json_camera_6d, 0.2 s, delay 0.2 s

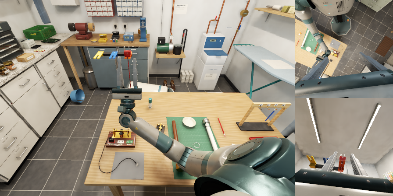R -88 -159 577, 1 -98 -17, 100 1 -1, 54. L -234 -116 196, 0 77 64, -82 37 -44, 128. Camera 750, 0 -76 -65
{"right": {"position": [-0.088, -0.159, 0.577], "rotation": [-0.011, 0.174, -0.985, 1.000, 0.012, -0.009], "gripper": 0.054}, "left": {"position": [-0.234, -0.116, 0.196], "rotation": [0.569, 0.530, -0.629, -0.823, 0.366, -0.435], "gripper": 0.128}}

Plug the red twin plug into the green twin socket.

{"right": {"position": [-0.089, -0.173, 0.587], "rotation": [-0.007, 0.177, -0.984, 1.000, 0.009, -0.006], "gripper": 0.046}, "left": {"position": [-0.234, -0.116, 0.196], "rotation": [0.569, 0.530, -0.629, -0.823, 0.366, -0.435], "gripper": 0.128}}
